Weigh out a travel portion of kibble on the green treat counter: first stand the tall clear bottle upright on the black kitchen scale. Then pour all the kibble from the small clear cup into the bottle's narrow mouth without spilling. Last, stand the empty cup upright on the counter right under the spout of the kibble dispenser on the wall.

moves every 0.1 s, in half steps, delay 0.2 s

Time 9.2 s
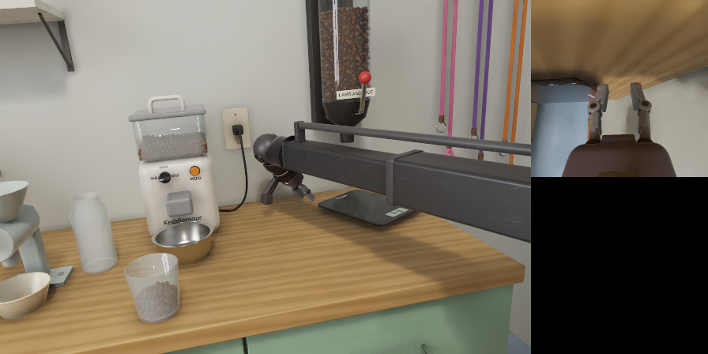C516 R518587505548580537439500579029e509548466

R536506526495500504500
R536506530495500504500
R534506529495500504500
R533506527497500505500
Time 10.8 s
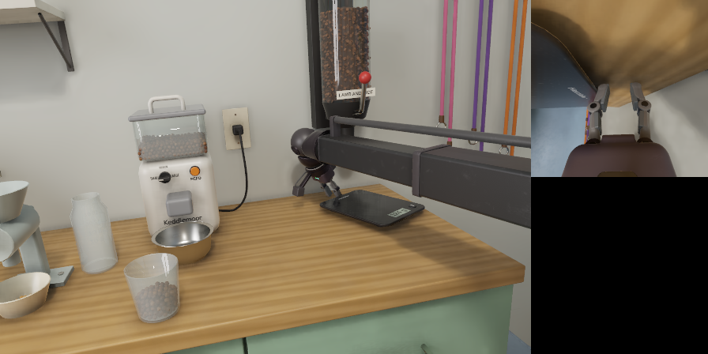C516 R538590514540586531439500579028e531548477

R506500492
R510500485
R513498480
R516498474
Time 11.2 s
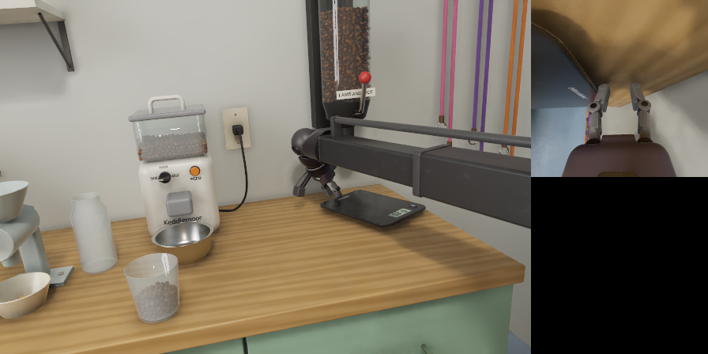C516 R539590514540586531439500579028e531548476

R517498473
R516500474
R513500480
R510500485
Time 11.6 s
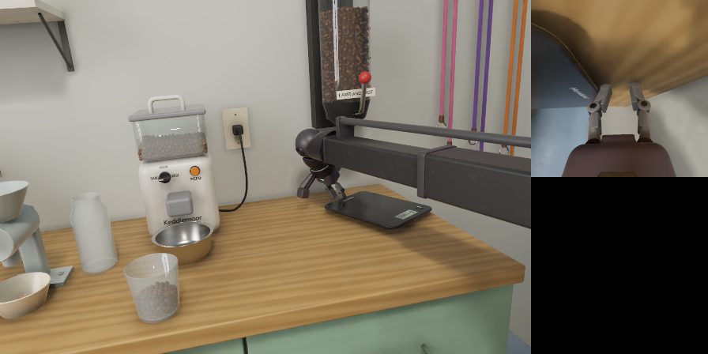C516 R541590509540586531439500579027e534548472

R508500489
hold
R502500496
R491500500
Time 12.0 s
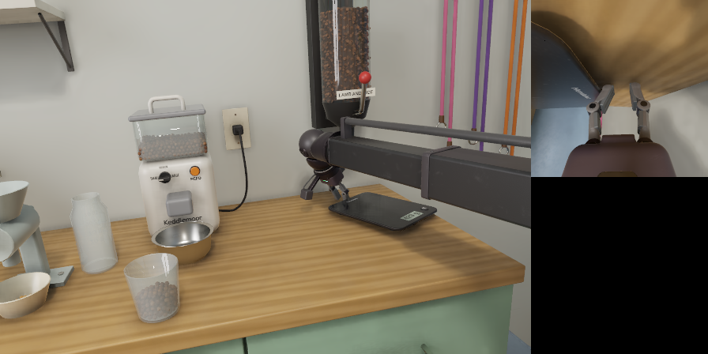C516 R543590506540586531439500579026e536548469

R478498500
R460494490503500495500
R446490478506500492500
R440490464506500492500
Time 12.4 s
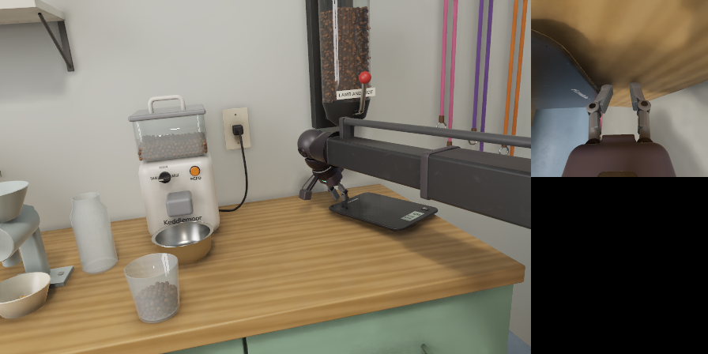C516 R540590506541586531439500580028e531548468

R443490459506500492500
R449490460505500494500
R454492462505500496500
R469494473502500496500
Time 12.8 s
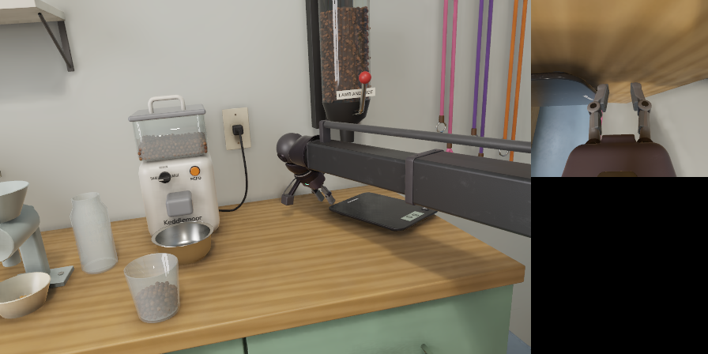C516 R529588499545582534439500579029e521548461

R482496484501500498500
R494498495501500498500
R498500499
hold
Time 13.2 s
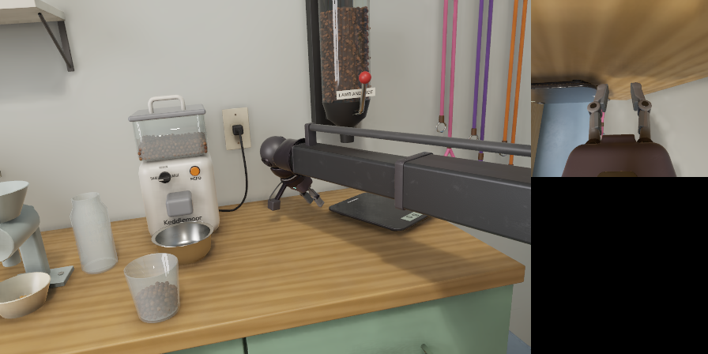C516 R522587493548580536439500579029e513548455

hold
hold
R500492500e500494500
R500480500e500480500
R500464500e500466500
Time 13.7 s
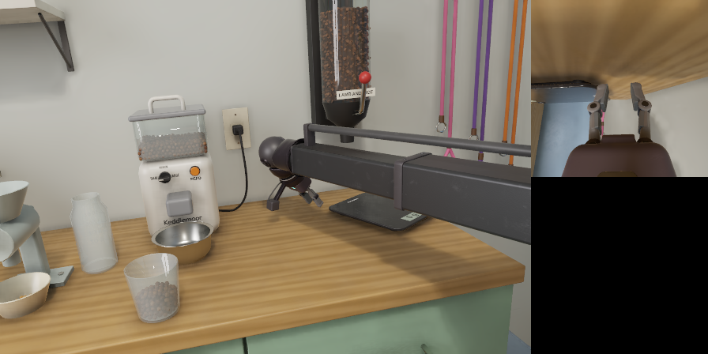C516 R521586493548580536439500579029e513547455

R502452501e498458499
R502442501e496454498
R500442500e495456497
R498446499e496456498
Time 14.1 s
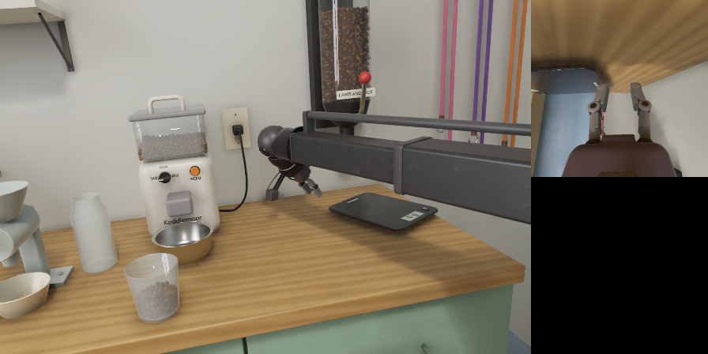C516 R522579493549579537439500579029e513541455

R500446500e500456500
R502448501e500456500
R500446500e500456500
R500446500e498456499
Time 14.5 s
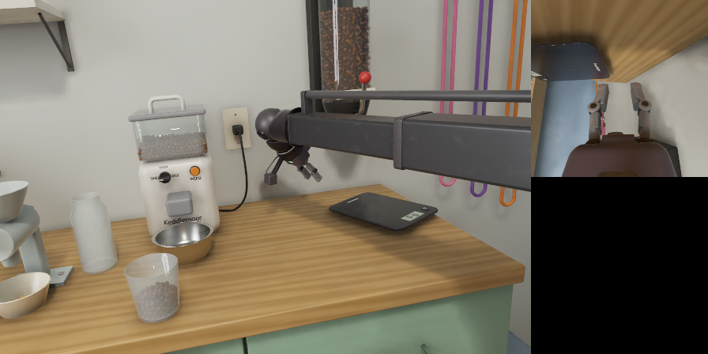C516 R522568493549579537439500579029e512531454

R500446500e500456500
R502452501e502456501
R500464500e504460505
R500480500e503478504
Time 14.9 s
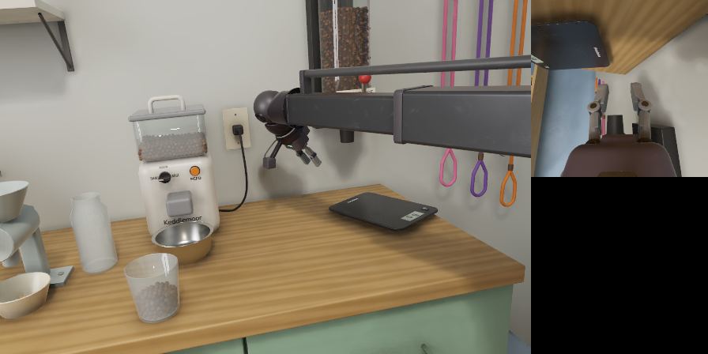C516 R521558493549579537439500579029e512521454

hold
hold
hold
hold
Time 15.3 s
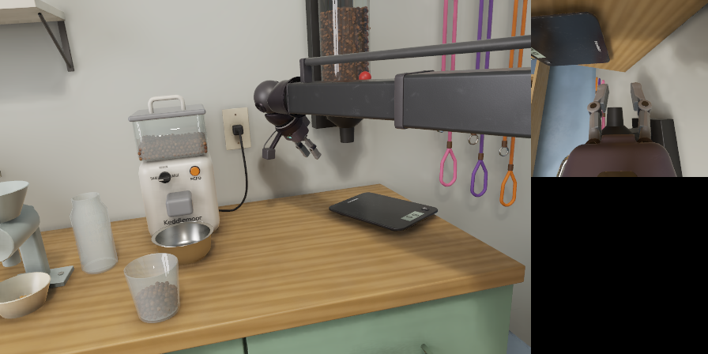C516 R521555493548580536439500579029e513516455

R498500495500496500540
R493500487500490500540
R485498476502480501540
R478498468503470499500
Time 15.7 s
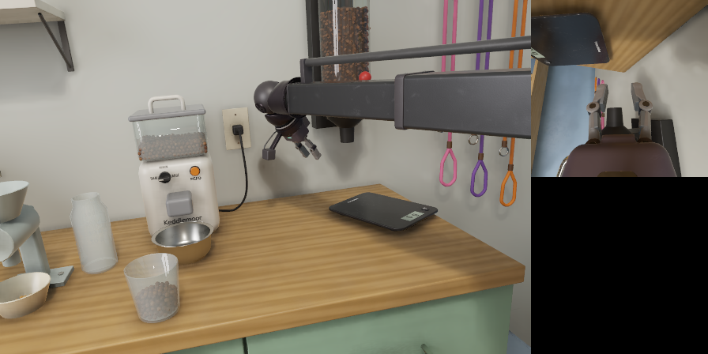C516 R521555493547580537438500578034e513516454

R471498460503466499500
R465498455504464500500
R461498450504462502500
R455496444502462501500
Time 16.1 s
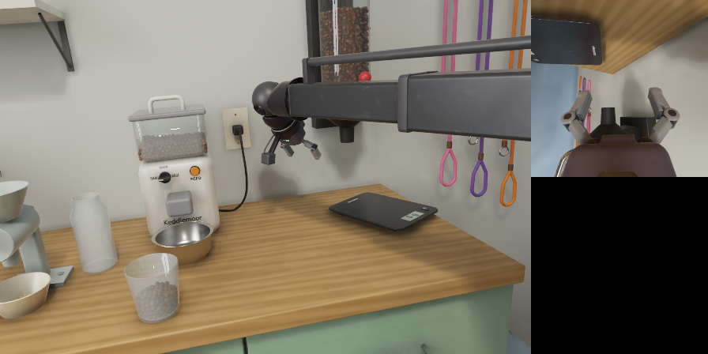C516 R516554485538579548422499563070e513516443

R448496441503464499500
R441498435502464501500
R433498433504464502500
R426496430504464502500
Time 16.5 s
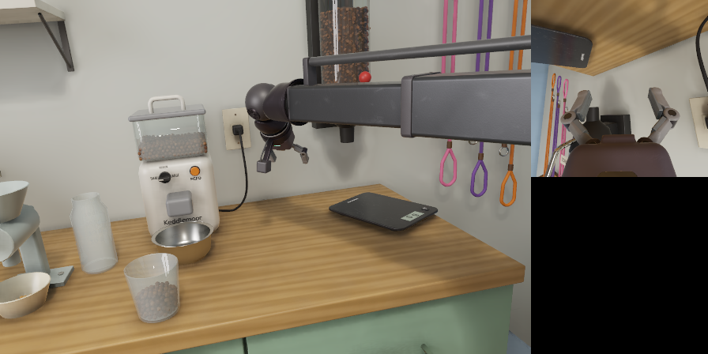C516 R505554473523578558408498539070e511516427

R423496428503466499500
R422498429503466499500
R419498435502466501500
R418498437502466501500
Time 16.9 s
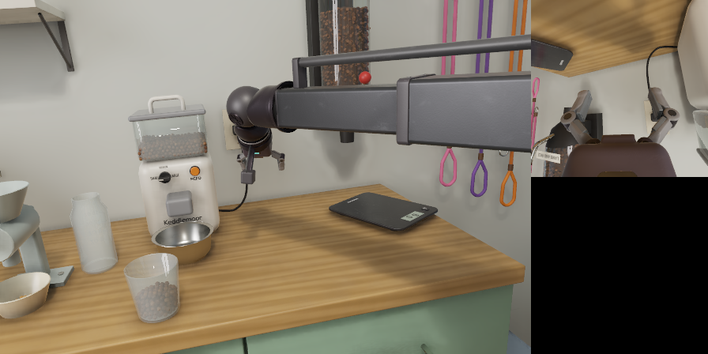C516 R489553458507576564401497514070e505516411

R415498439502466501500
R411496442502466501500
R408496447504466502500
R408496452502464501500
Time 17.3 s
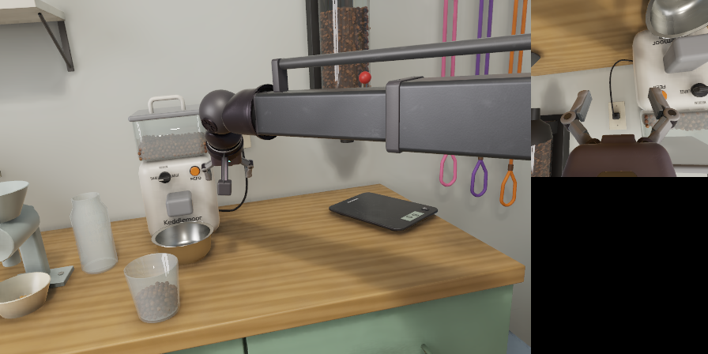C516 R471553444490575565401497488070e497516398

R408498460502464501500
R408496469502464501500
R407496476502464501500
R410496482503464499500
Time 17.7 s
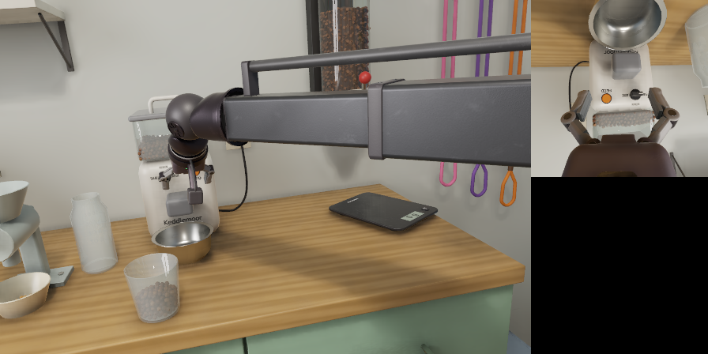C516 R451552435473574562407497463070e486516390

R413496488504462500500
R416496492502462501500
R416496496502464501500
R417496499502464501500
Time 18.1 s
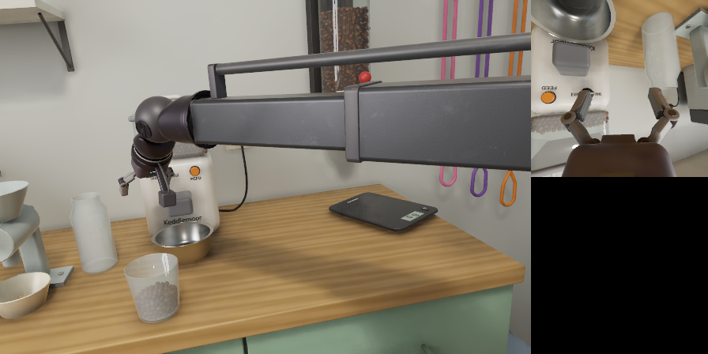C516 R431551431457573554421499439070e475516390

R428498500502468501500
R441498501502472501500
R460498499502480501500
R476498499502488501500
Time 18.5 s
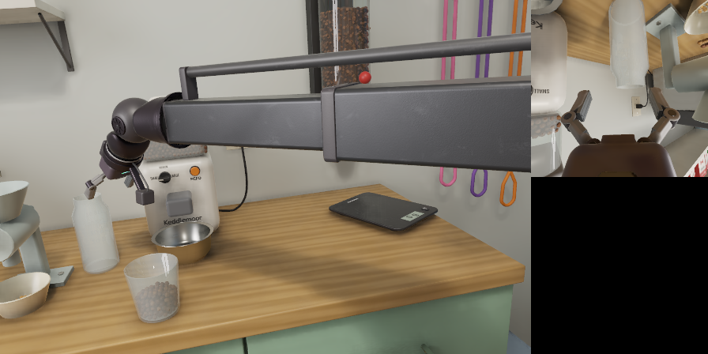C516 R414551431445572543438499421070e464516395

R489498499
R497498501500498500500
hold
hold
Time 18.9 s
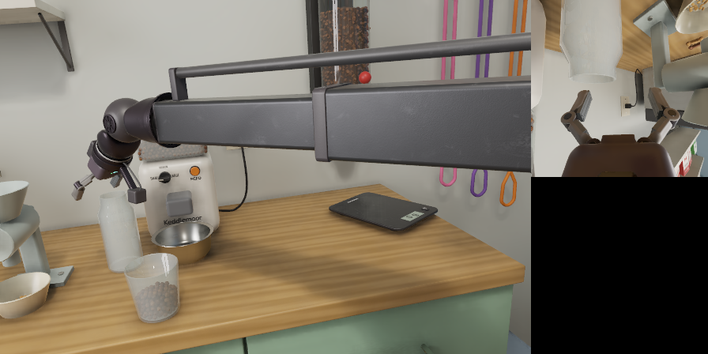C516 R409551431441571539445500417070e459516398

R504500500500504500500
R509500500500510500500
R516500499500520500500
R519500499500528500500
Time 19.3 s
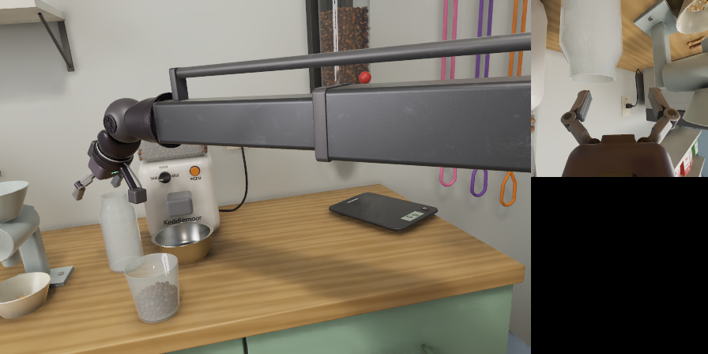C516 R410551431442571540443500418070e460516398

R516500499500532500500
R513500500500534500500
R516500495500536500500
R522498489500536500500
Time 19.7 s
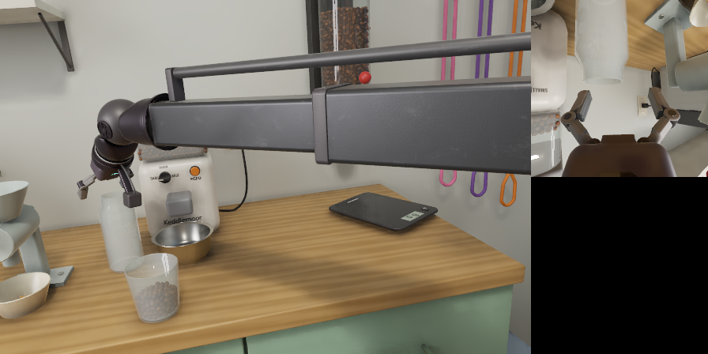C516 R413551431452571551428500431070e459516393

R526498484500530500500
R525500482500526500500
R519500485500520500500
R512500490500512500500
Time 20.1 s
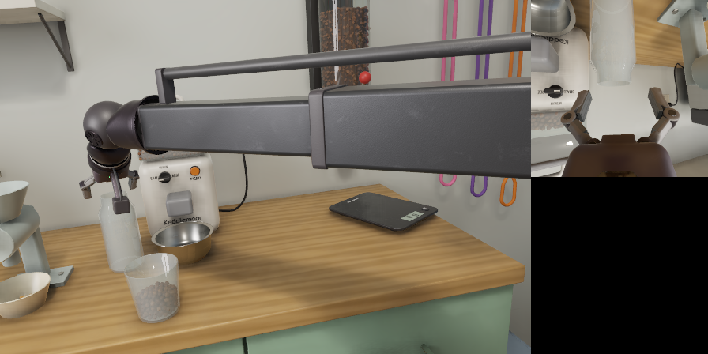C516 R419551427466571562412500452070e457516385

R506500497500506500500
hold
hold
hold
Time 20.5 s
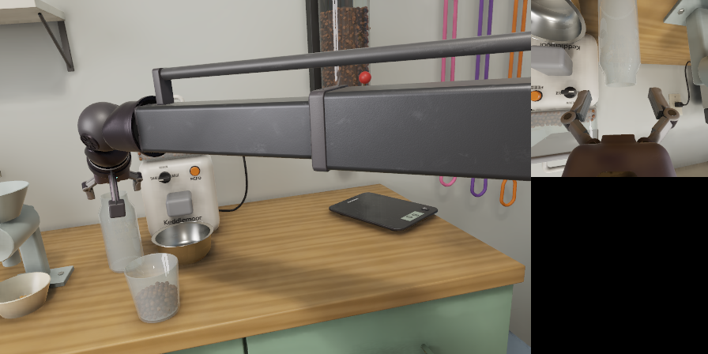C516 R420551426470571564409500458070e457516383

R495502509498500499500
R491506518495500497500
R483512532491498495500
R479516541488498493500
R481518535486500493500
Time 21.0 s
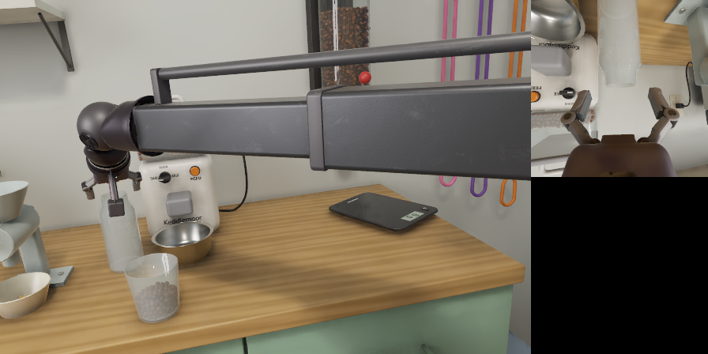C516 R419551428471572563409500458070e456516385

R489516521486500493500
R494514511488500493500
R498510508488500496500
R499508506
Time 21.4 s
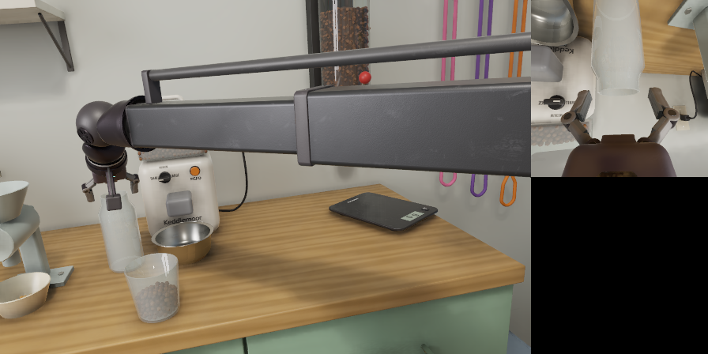C516 R416555435475580554410500457070e449516396

R501504503496500498500
hold
hold
R500500500500500500478
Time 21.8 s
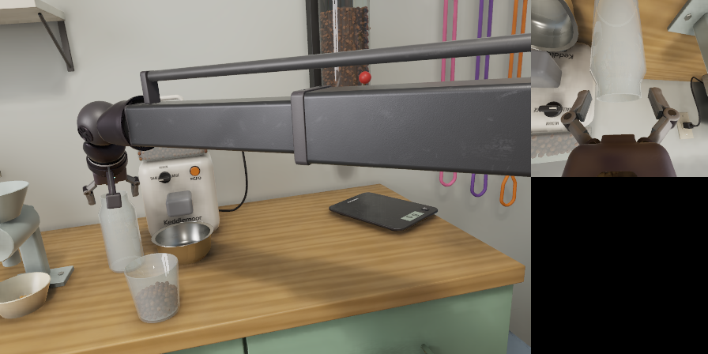C516 R415557436476583550410500457070e449516398

hold
hold
hold
hold
